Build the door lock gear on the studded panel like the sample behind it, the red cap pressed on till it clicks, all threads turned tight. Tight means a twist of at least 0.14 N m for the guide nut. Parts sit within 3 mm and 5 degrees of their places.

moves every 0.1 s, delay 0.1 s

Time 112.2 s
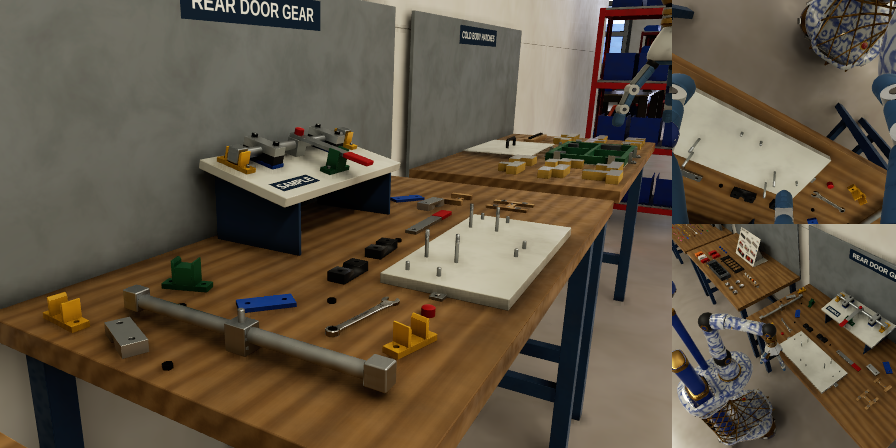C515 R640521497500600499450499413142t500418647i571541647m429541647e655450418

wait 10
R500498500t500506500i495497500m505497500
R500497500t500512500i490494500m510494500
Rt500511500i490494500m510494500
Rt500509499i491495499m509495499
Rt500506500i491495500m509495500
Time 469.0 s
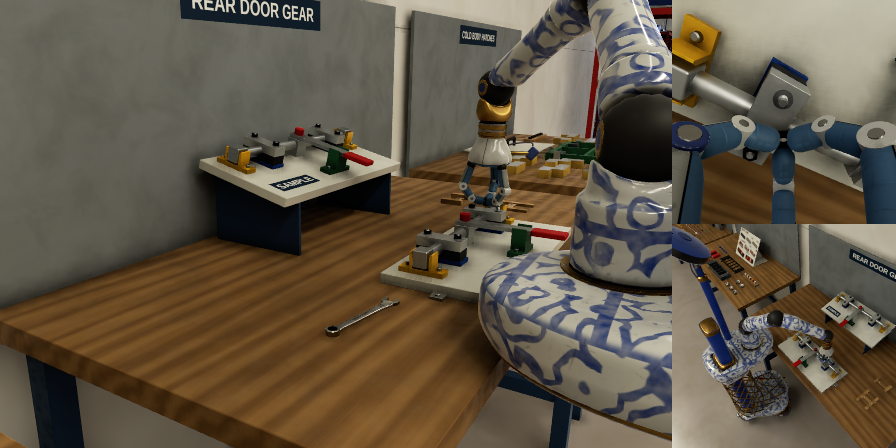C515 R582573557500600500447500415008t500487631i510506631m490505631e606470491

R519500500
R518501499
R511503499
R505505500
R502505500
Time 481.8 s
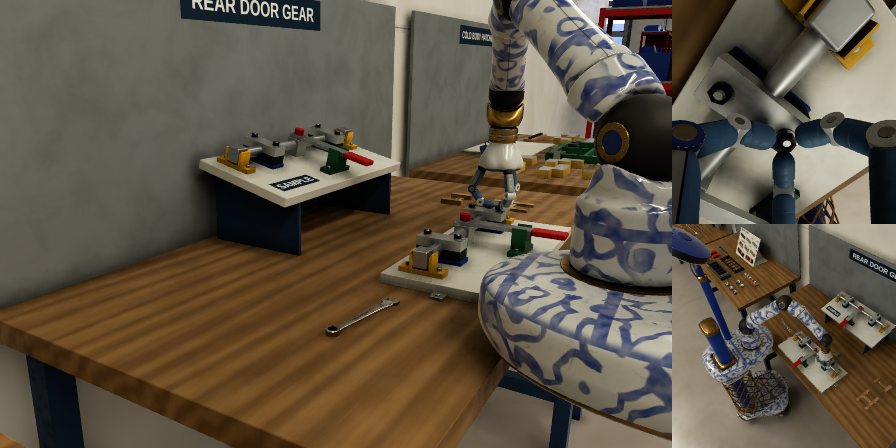C515 R588575557500600500599500484018t500484632i516509632m485508632e574470489

R500500500500444500500t500499501
R500500499500445500500
R500500499500445500500
R501500500500445500500
R501499500500445500500
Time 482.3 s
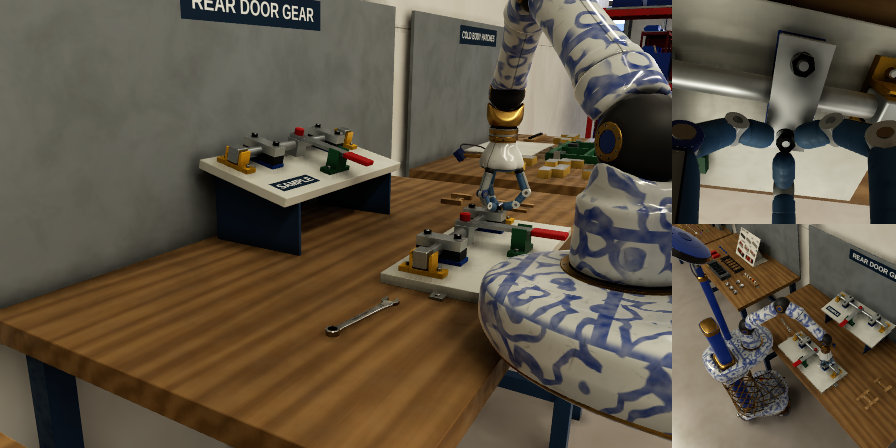C515 R588575557500600500564500577019t500483633i515509632m485508632e583468489

R501499500500445500500
R500500500500445500500
R500500500500445500500e519500501
R501500500500445500500
R501499500500445500500
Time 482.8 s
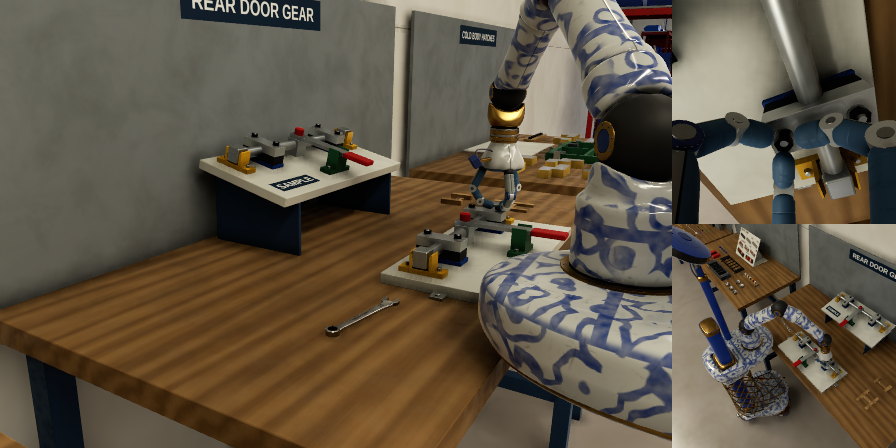C515 R588575557500600500458500591019t500483633i515509632m485508632e592467489

R500500500500445499500
R500500500500445499500
R501500500500445500500
R501500500500445500500
R500500500500445500500
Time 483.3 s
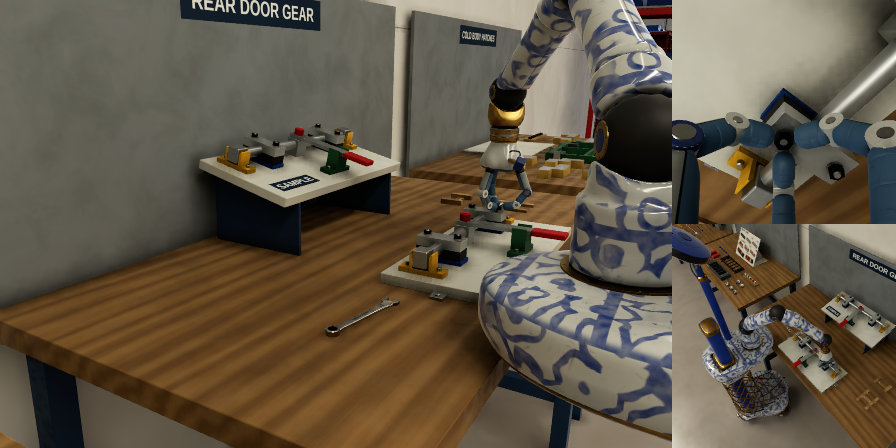C515 R589575557500600500402500521019t500483633i515509632m485508632e600468490

R500500501500445500500
R500500501500445500500
R500500500500445500500
R499500500500445500500
R499500500500445500500
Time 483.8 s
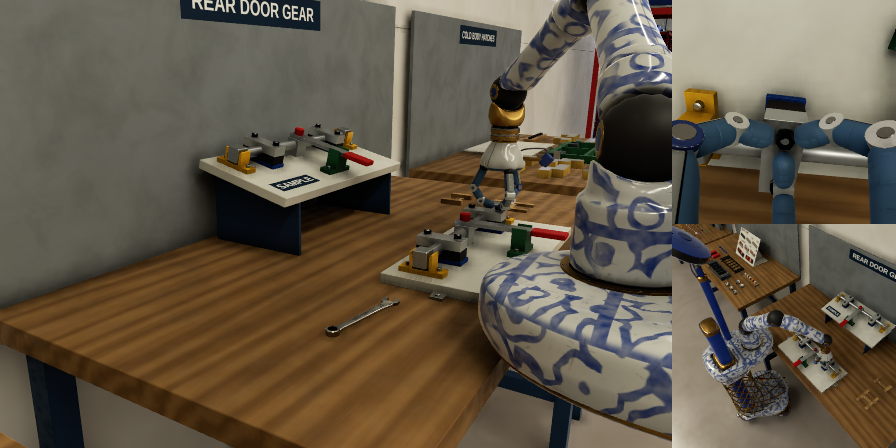C515 R589575557500600500432500427019t500483633i515509632m485508632e608471491

R499500500500445500500
R499500500500448500500
R500500500500468500500
R500500500501489500500
hold
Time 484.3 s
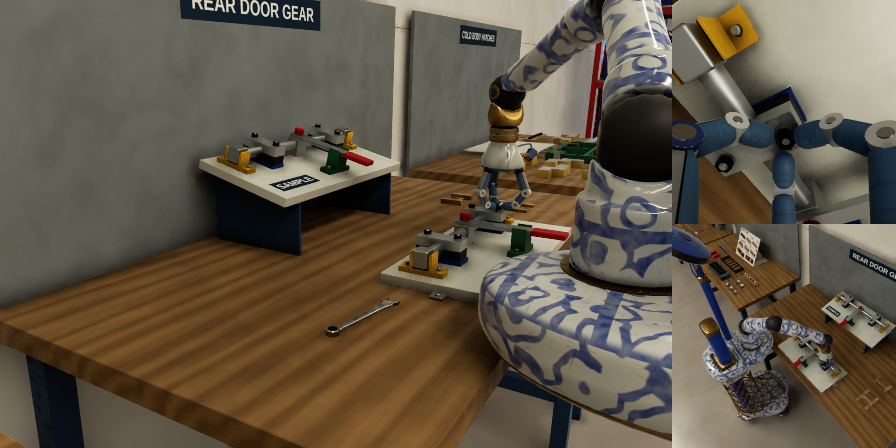C515 R589575558501600499505499400019t500483633i515509632m485508632e613474491

R500500499500500500500
hold
Rt500503500i498498500m502499500
Rt500505500i496497500m504498500
Rt500505500
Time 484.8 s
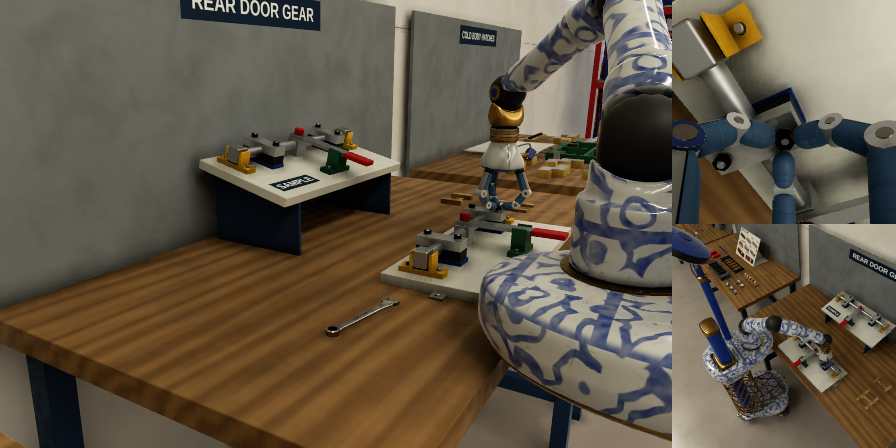C515 R588575557501600500505500400014t500486633i513508632m487508632e613473491

R500499500500503500500t500504500i496498500m504498500
R500499500500510500500i501500500m504498500
R500500500500528500500t500499500i501500500m502499500e496498500
R501500500500546500500t500502498i495498497m503498498
R501500500500554500500t500504497i493497496m503497497
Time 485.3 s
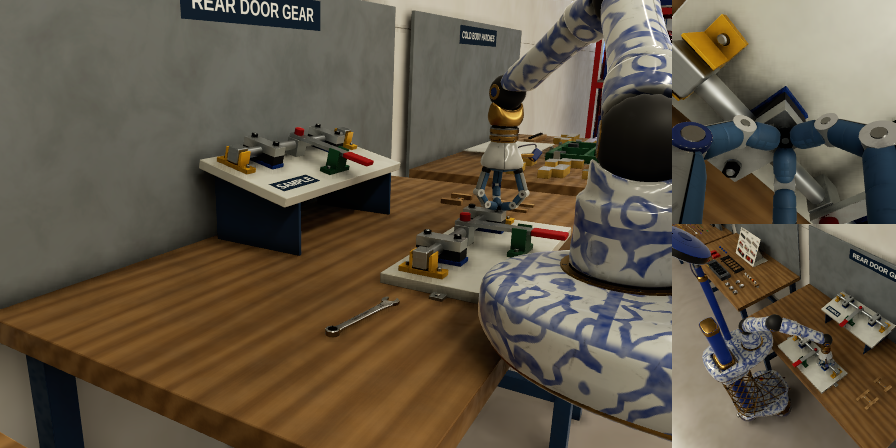C515 R589575557501600500457500410009t500488632i511506632m490507633e611472491

R501500500500556500500
R500500500500556500500t500503498i496497497
R500500500500555500500m504497496
R500500500500555500500t500503498i496496497m505497496
R500500500499556500500t500504498i495496497m506497496
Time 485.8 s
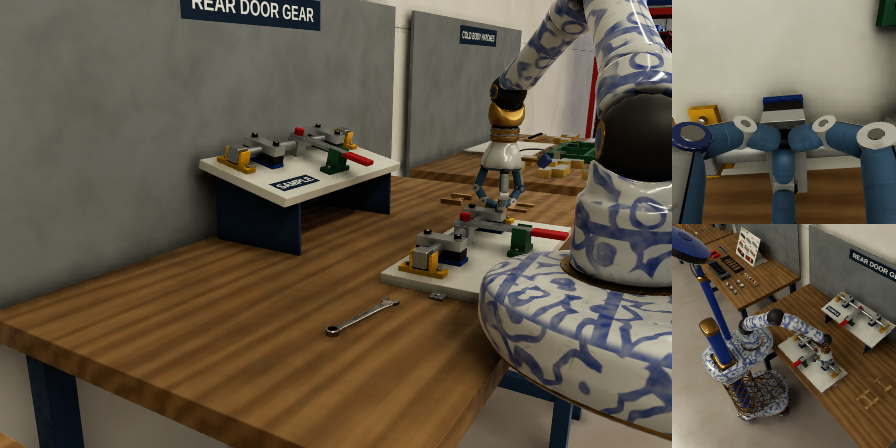C515 R589575557501600500400501491009t500488632i511506632m489506632e603469490

R500500499500556500500t500505497i494496496m507496495
R500500499500556500500
R500500499500555500500t500506497i493495495m508496494
R500500499500555500500t500506496m509495493
R499501499500555500500i492494494m510495492
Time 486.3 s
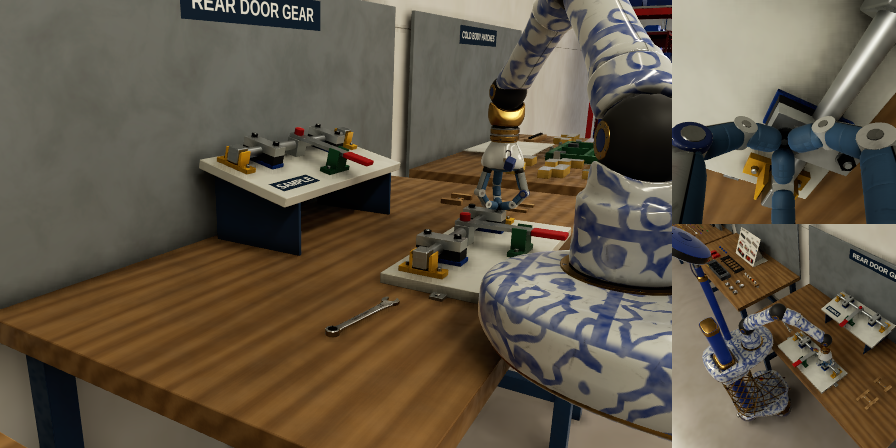C515 R589575557501600500433501575008t500489632i510507632m489506632e594467490

R499501500500556500500
R499501500500556500500
R499501500500555500500e488501500
R499501500500555500500
R499501500500556500500
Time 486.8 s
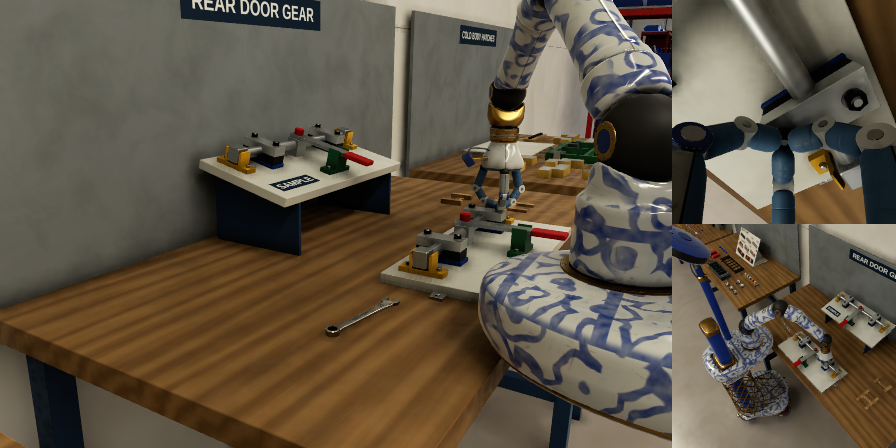C515 R588575557500600499530500595008t500489632i510507632m489506632e586468490

R499501500500556500500
R499501500500555500500
R499501500500555500500
R499501500501555500500
R499501500501556500500
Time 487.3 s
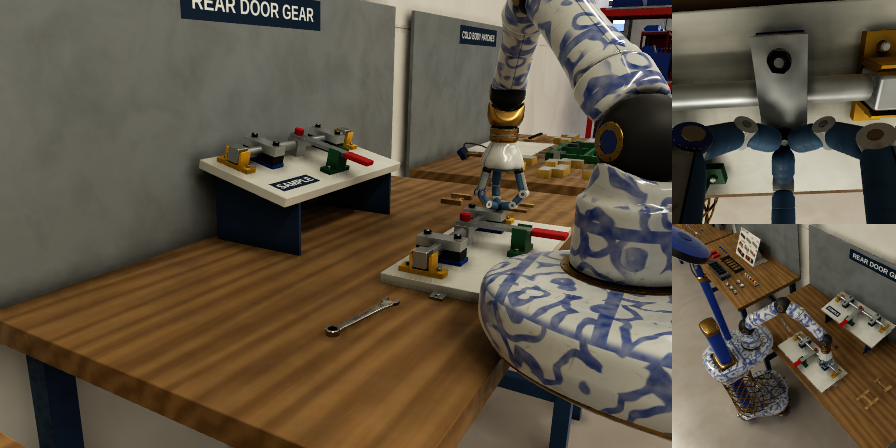C515 R588575557500600500597500523008t500489632i510507632m489506632e577469489

R499501500500556500500
R499501500500555500500i493493494m511495492
R499501500500555500500
R499501500500556500500
R499501500500555500500
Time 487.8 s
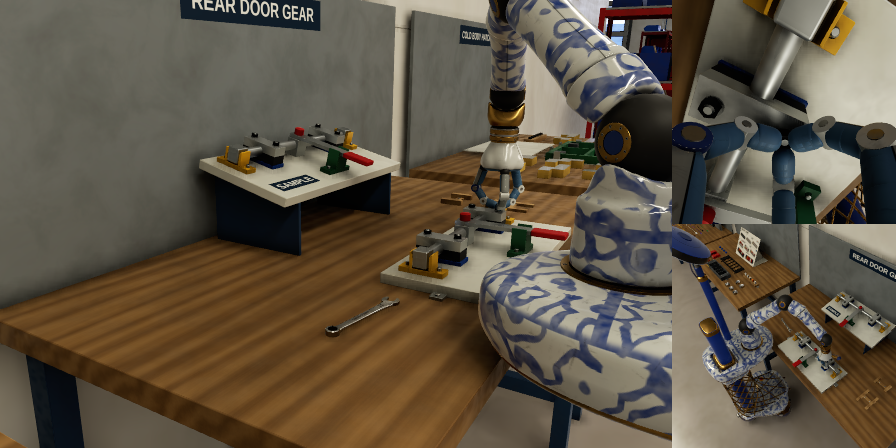C515 R588575557500600500561500421008t500489632i510507632m489506632e569473489

R499501500500555500500
R499501500500552500500
R499501500500533500500
hold
hold
